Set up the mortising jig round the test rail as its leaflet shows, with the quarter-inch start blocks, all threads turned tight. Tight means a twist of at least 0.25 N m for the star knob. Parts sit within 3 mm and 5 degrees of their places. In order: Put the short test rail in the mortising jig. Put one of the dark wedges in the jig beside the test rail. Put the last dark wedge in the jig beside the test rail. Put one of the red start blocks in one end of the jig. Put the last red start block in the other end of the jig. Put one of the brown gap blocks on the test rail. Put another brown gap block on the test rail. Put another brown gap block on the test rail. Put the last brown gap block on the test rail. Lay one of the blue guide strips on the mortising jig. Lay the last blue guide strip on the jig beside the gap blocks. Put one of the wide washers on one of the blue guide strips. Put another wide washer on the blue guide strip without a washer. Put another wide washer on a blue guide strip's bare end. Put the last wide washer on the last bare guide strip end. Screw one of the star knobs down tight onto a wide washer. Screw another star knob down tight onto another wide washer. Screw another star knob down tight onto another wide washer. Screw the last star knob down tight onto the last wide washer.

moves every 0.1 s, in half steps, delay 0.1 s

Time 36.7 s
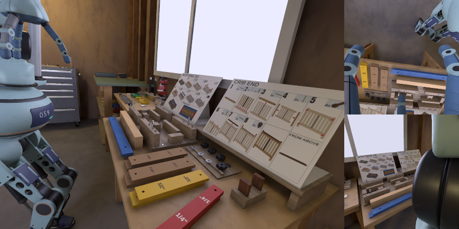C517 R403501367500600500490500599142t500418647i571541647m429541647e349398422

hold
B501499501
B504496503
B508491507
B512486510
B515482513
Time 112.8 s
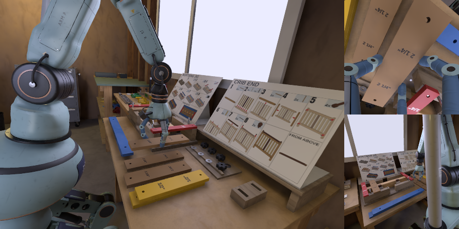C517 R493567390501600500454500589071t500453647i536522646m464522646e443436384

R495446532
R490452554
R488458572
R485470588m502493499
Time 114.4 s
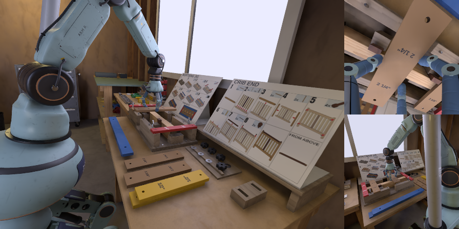C517 R481556467501600499455501589072t500453647i537522646m464521646e441441407

R483518598
R490526570
R493532542
R497522518
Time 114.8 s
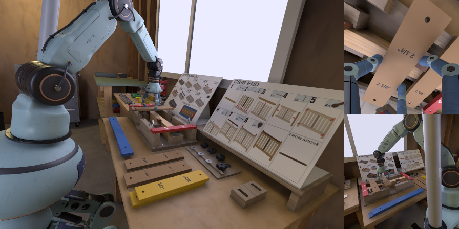C517 R477561485501600500455501589072t500453647i537522646m464521646e444449420

hold
hold
hold
R500506500
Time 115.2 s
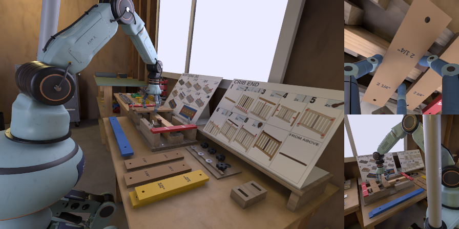C517 R477563486501600500455500589072t500453647i537522646m464521646e445451422

R498512502500500498500
R498512502
R500512500
R500512500
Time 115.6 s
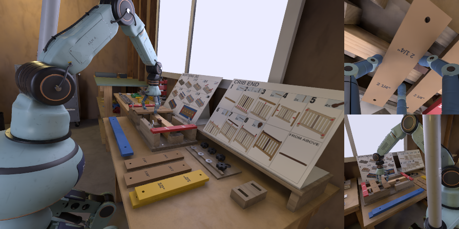C517 R477565487501600500455500589072t500453647i537522646m464521646e445452423

R500512500
R500508500
hold
hold
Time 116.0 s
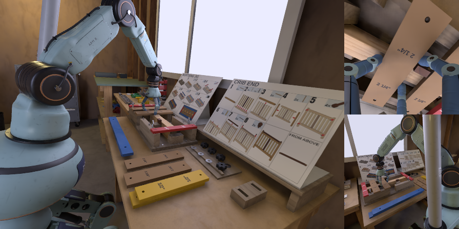C517 R477567487501600500455500589073t500452647i537522646m463522646e445453424

Rt500507499i498495499m501496499
Rt500502500i499498500m500498500
Rt500499500i501501500m499500500
Rt500497500i503502500m497501500
Rt500495500i505502500m495502500
Rt500495500i508503500m492504500
Rt500499500i506502500
hold
